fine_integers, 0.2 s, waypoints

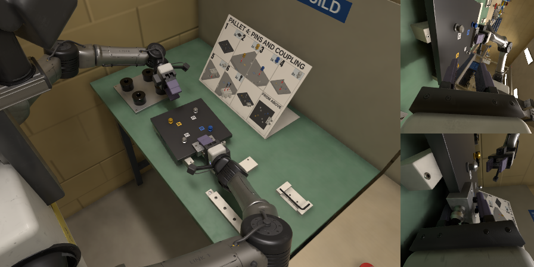R 555 86 45, 12 97 -19, 2 19 98, 38. L 583 299 114, -11 -91 -41, -5 -41 91, 38. Base. Camera 166 -402 847, 39 51 -77, 79 -61 0
55527,8624,4527,1437,23594,19491,3764,58312,29869,11411,19888,-1220,-727,3800,0,0,0

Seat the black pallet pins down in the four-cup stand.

55430,7193,4464,1344,23945,19118,27,58318,29726,11374,19832,-1210,-654,3800,-1,17,5
